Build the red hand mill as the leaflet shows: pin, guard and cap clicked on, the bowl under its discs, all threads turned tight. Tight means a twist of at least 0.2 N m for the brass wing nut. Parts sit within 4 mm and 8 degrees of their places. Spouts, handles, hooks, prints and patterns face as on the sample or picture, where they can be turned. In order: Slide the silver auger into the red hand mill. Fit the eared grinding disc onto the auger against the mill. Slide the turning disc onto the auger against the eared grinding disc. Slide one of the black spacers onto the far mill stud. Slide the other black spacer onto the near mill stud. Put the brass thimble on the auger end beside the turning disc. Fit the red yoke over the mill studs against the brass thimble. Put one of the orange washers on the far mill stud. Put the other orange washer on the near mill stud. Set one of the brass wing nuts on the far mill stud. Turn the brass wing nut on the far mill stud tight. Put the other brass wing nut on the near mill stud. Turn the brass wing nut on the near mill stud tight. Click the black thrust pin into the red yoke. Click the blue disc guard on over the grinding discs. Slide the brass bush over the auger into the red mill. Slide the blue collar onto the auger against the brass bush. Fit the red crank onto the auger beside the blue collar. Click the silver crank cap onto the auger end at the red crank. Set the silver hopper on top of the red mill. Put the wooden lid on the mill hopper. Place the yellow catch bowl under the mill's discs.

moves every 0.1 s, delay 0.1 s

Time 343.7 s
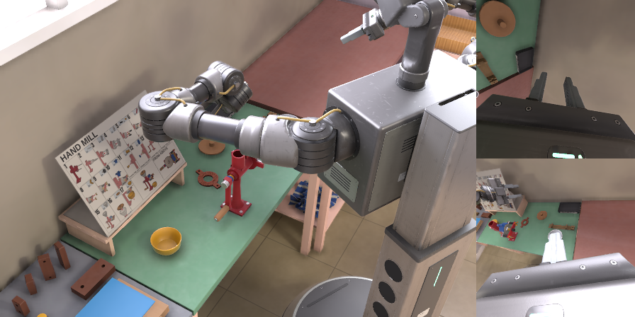C541 R585708638422561514521504598000e700679630 L479742609463553576440424523034e454694519

R519482514501510496500 L536521516485499488500e527474543
R512487510501507497500 L536520516485499487500e526484537
R507493506501504498500 L537519517485500487500e527490535
L538519517485500488500e528490531
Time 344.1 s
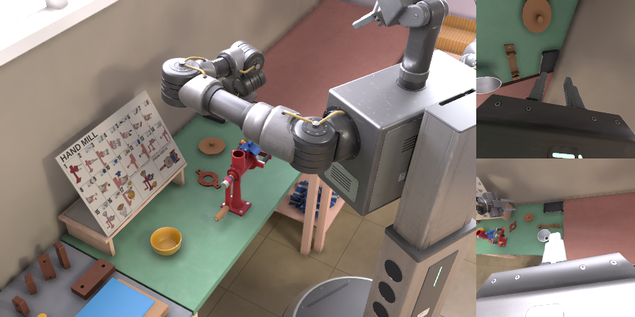C541 R594700644429565527536501593000e701673628 L495751616473574561427443538034e466684538

L538519517486500488500e528497529
L538517517486500488500e528504527
L537518516486500488500e530509527
L537517516486500488500
